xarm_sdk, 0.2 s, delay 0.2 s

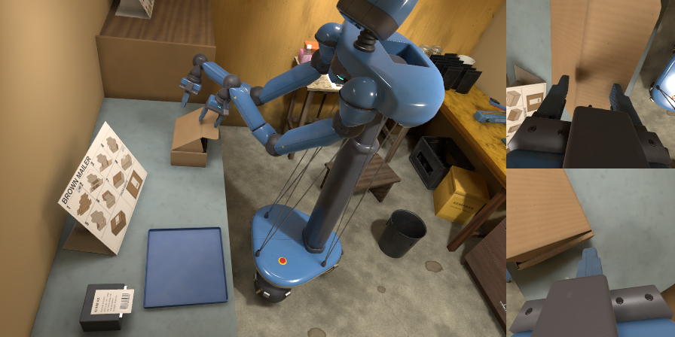R 678 -304 943, 31 41 -86, 94 -25 22, 0. L 552 -129 988, 37 0 -93, -93 -1 -37, 66. Base. Camera 582 1184 1983, -15 -71 -69, -99 6 16
right.set_servo_cartesian([678.3, -303.9, 942.8, 165.7, -27.8, 81.7])
right.set_gripper_position(0)
left.set_servo_cartesian([552.3, -129.5, 987.8, -158.2, -0.1, -89.5])
left.set_gripper_position(596)
base.move(0.0, 0.0, 0.0)

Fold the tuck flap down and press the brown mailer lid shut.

right.set_servo_cartesian([722.0, -237.6, 921.2, 176.7, -20.6, 88.1])
left.set_servo_cartesian([552.7, -129.1, 987.4, -158.0, -0.1, -89.4])
left.set_gripper_position(595)
base.move(-0.1, 0.1, 0.0)
